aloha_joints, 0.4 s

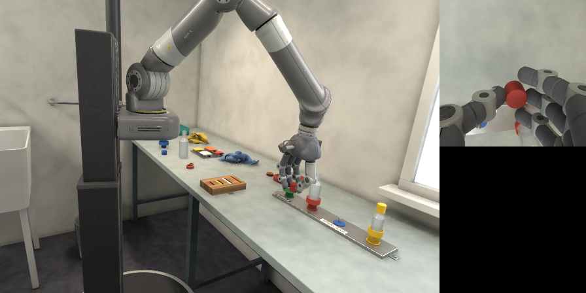R joints 49 42 22 102 -27 49 -132, 527 -259 152, -1 11 -99, -16 98 11, 22, tips 0 -20 175, 30 15 176, 0 25 178, -30 15 176. Torso joints 859. Base. Camera 22 -997 482, 29 92 -25, 96 -28 7
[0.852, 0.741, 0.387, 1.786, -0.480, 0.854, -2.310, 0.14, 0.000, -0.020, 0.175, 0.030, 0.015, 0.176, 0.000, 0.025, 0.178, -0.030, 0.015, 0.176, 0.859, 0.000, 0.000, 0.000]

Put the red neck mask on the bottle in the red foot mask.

[0.732, 0.752, 0.409, 1.591, -0.506, 1.076, -2.299, 0.05, 0.000, -0.011, 0.172, 0.030, 0.014, 0.176, 0.000, 0.011, 0.174, -0.030, 0.014, 0.176, 0.859, 0.000, 0.000, 0.000]
